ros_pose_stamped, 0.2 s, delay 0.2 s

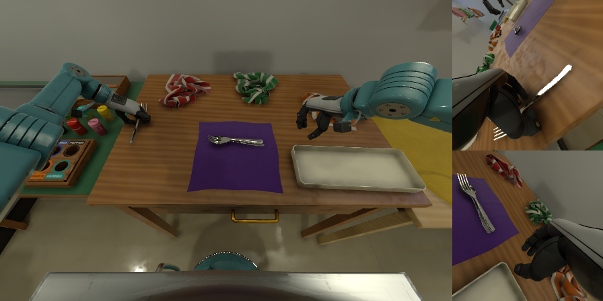R 493 -234 927, 0 0 -100, 94 34 0, 28, tips 15 25 124, 21 68 125, 4 68 125. L 625 337 819, 14 -1 -99, -2 100 -1, 13, tips 18 -27 106, 18 -67 108, 6 -44 74. Base. Head 0 55. Camera 165 0 1291, 57 0 -82, 0 -100 0
right_pose: {position: {x: 0.4931, y: -0.2344, z: 0.9273}, orientation: {x: -0.573, y: -0.819, z: -0.002, w: 0.001}}
right_gripper: {position: 0.0278}
right_thumb: {thumb_x: 0.0147, thumb_y: 0.0255, thumb_z: 0.1243}
right_index: {index_x: 0.0209, index_y: 0.0681, index_z: 0.1250}
right_middle: {middle_x: 0.0038, middle_y: 0.0684, middle_z: 0.1252}
left_pose: {position: {x: 0.6252, y: 0.3367, z: 0.8189}, orientation: {x: -0.010, y: 0.998, z: -0.007, w: 0.068}}
left_gripper: {position: 0.0129}
left_thumb: {thumb_x: 0.0175, thumb_y: -0.0272, thumb_z: 0.1064}
left_index: {index_x: 0.0177, index_y: -0.0666, index_z: 0.1079}
left_middle: {middle_x: 0.0060, middle_y: -0.0437, middle_z: 0.0741}
base: {forward: 0.0000, left: 0.0000, turn_left: 0.000}
head: {pan: 0.001, tilt: 0.959}

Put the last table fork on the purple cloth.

right_pose: {position: {x: 0.4930, y: -0.2343, z: 0.9276}, orientation: {x: -0.573, y: -0.819, z: -0.002, w: 0.001}}
right_gripper: {position: 0.0274}
right_thumb: {thumb_x: 0.0148, thumb_y: 0.0252, thumb_z: 0.1243}
right_index: {index_x: 0.0209, index_y: 0.0673, index_z: 0.1251}
right_middle: {middle_x: 0.0037, middle_y: 0.0685, middle_z: 0.1252}
left_pose: {position: {x: 0.6253, y: 0.3369, z: 0.8183}, orientation: {x: -0.010, y: 0.998, z: -0.005, w: 0.068}}
left_gripper: {position: 0.0056}
left_thumb: {thumb_x: 0.0175, thumb_y: -0.0322, thumb_z: 0.1064}
left_index: {index_x: 0.0177, index_y: -0.0616, index_z: 0.1079}
left_middle: {middle_x: 0.0057, middle_y: -0.0440, middle_z: 0.0739}
